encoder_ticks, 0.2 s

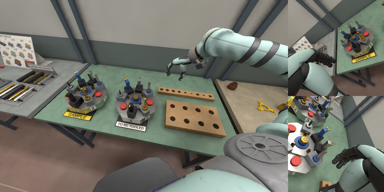R joints 51 99 -34 120 118 -68 29, 429 -308 1147, 1 0 -100, 86 50 1, 50, tips 12 8 105, 20 71 105, 5 71 105. L joints 73 140 -32 136 147 -79 55, 270 329 1275, 0 0 -100, -100 0 0, 81, tips 13 10 103, 18 -89 104, 3 -90 105. Torso joints 304. Base. Head -19 44. Camera 103 -27 1432, 63 -23 -74, -33 -95 2
2630,3172,1666,3414,3388,1277,2382,50,12,8,105,20,71,105,5,71,105,2879,3643,1679,3601,3723,1144,2672,81,13,10,103,18,-89,104,3,-90,105,304,0,0,2048,1832,2549

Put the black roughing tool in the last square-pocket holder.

done
